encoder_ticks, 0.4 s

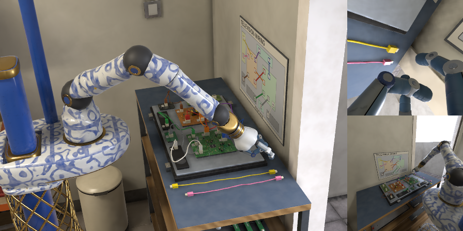R joints 47 53 26 91 13 3 -49, 675 -257 72, 66 -5 -75, 75 0 66, 39, tips 0 30 107, 23 13 146, -23 14 147. Torso joints 590. Base. Camera 106 -1593 1053, 16 86 -49, 97 -22 -6
2578,2650,2343,3087,2198,2077,1490,39,0,30,107,23,13,146,-23,14,147,590,0,0,2048

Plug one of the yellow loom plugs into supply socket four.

2597,2699,2362,3045,2197,2072,1488,40,0,30,107,23,13,147,-23,13,147,590,0,0,2048
